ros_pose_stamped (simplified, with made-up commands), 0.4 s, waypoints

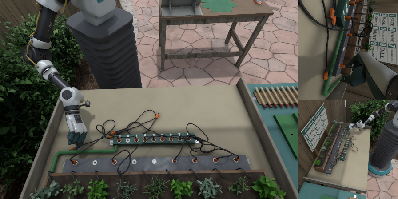R 387 -589 81, 13 -81 -57, 99 12 6, 15, tips 15 26 124, 15 68 125, 6 43 74, -10 40 66, -22 39 59. Base. Camera 818 -522 758, -39 41 -83, 77 64 -4
pose: {position: {x: 0.3869, y: -0.5890, z: 0.0808}, orientation: {x: 0.598, y: 0.653, z: -0.291, w: 0.363}}
gripper: {position: 0.0150}
thumb: {thumb_x: 0.0151, thumb_y: 0.0259, thumb_z: 0.1244}
index: {index_x: 0.0153, index_y: 0.0684, index_z: 0.1254}
middle: {middle_x: 0.0064, middle_y: 0.0434, middle_z: 0.0739}
ring: {ring_x: -0.0097, ring_y: 0.0403, ring_z: 0.0664}
little: {little_x: -0.0217, little_y: 0.0395, little_z: 0.0587}
base: {forward: 0.0000, left: 0.0000, turn_left: 0.000}

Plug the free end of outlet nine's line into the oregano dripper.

pose: {position: {x: 0.3611, y: -0.5765, z: 0.0880}, orientation: {x: 0.598, y: 0.653, z: -0.292, w: 0.363}}
gripper: {position: 0.0149}
thumb: {thumb_x: 0.0155, thumb_y: 0.0256, thumb_z: 0.1245}
index: {index_x: 0.0153, index_y: 0.0680, index_z: 0.1254}
middle: {middle_x: 0.0063, middle_y: 0.0436, middle_z: 0.0736}
ring: {ring_x: -0.0097, ring_y: 0.0403, ring_z: 0.0660}
little: {little_x: -0.0207, little_y: 0.0395, little_z: 0.0597}
base: {forward: 0.0001, left: 0.0000, turn_left: 0.000}
